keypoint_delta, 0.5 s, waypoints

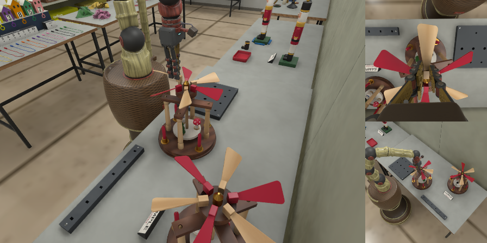R -39 405 747, 2 100 0, 46 -1 89, 15. Base. Camera 726, -2 66 75, 100 3 0

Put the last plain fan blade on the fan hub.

R495520503511500512498500486 B500500500
